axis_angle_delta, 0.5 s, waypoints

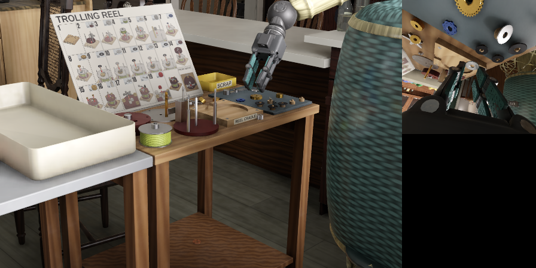R 569 -197 82, -12 69 -71, -98 -19 -2, 26. Camera -363 1101 473, 62 -71 -33, -75 -66 1

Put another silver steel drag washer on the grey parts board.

position: -6.1 -8.3 -2.3; rotation: -0.60 -0.15 0.79 15.4; gripper: 2.3
